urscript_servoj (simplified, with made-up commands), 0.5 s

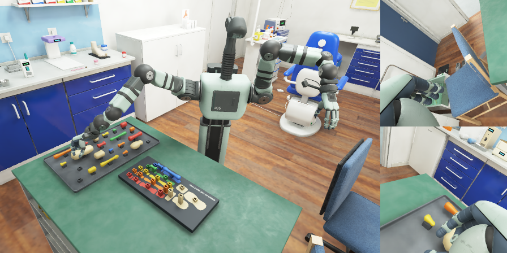R joints 138 39 -25 78 33 -8 59, 427 -706 86, 38 -17 -91, -41 -91 0, 12, tips 13 22 105, 13 57 105, 5 36 62, -9 34 55. L joints 158 -16 -69 106 -70 -25 1, 436 351 318, 0 0 -100, -100 0 0, 81, tips 13 10 103, 18 -89 104, 3 -89 105, -11 -90 102. Torso joints 719. Base. Camera 1265 -235 796, -84 4 -54, 1 100 5
right: servoj([2.4000, 0.6863, -0.4434, 1.3550, 0.5681, -0.1337, 1.0222])
right: rq_move(218)
right: set_thumb([0.013, 0.022, 0.105])
right: set_index([0.013, 0.057, 0.105])
right: set_middle([0.005, 0.036, 0.062])
right: set_ring([-0.009, 0.034, 0.055])
left: servoj([2.7531, -0.2772, -1.2061, 1.8522, -1.2279, -0.4365, 0.0156])
left: rq_move(0)
left: set_thumb([0.013, 0.010, 0.103])
left: set_index([0.018, -0.089, 0.104])
left: set_middle([0.003, -0.089, 0.105])
left: set_ring([-0.011, -0.090, 0.102])
set_torso([0.719])
set_base([0.000, 0.000, 0.0000])

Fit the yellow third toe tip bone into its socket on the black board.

right: servoj([1.9714, 0.7600, -0.3460, 0.7588, 0.6255, -0.5160, 1.1279])
right: set_thumb([0.013, 0.023, 0.104])
right: set_middle([0.005, 0.036, 0.061])
left: servoj([2.7540, -0.2754, -1.2081, 1.8536, -1.2284, -0.4371, 0.0125])
set_base([0.000, 0.000, -0.0001])
